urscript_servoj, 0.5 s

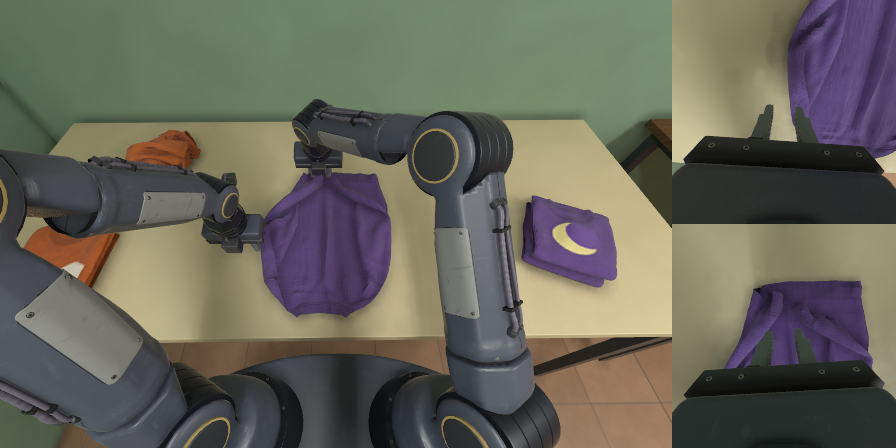R joints -27 57 4 67 -39 53 48, 619 40 115, 35 0 -93, 0 -100 0, 30. L joints -27 19 -25 123 -24 32 22, 402 201 96, 19 0 -98, 0 -100 0, 30. Torso joints 476. Base. Head 0 54. Camera 46 0 680, 58 0 -81, 0 -100 0
servoj([-0.4643, 1.0011, 0.0647, 1.1608, -0.6789, 0.9188, 0.8344]) # right
rq_move(186) # right
servoj([-0.4797, 0.3239, -0.4363, 2.1518, -0.4263, 0.5569, 0.3911]) # left
rq_move(186) # left
set_torso([0.476])
set_base([0.000, 0.000, 0.0000])
set_head([-0.0016, 0.9484])

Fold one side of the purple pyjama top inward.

servoj([-0.5830, 1.1546, 0.0863, 0.9901, -0.6228, 1.0461, 0.8969]) # right
rq_move(199) # right
servoj([-0.4996, 0.3957, -0.4241, 2.1854, -0.4143, 0.5171, 0.4432]) # left
rq_move(200) # left
set_base([0.000, 0.000, -0.0003])
